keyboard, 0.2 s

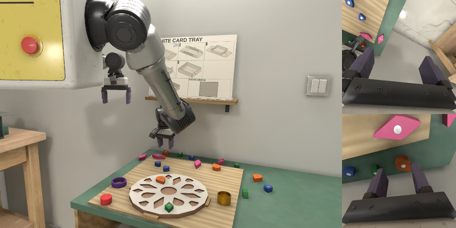R -23 375 1159, 7 99 15, -91 0 42, 51. L -243 124 1011, 0 100 0, -100 0 6, 94. Base. Camera 1290, 0 18 98, 100 -1 0

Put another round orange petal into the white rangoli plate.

R> d1 f11 w17 q2
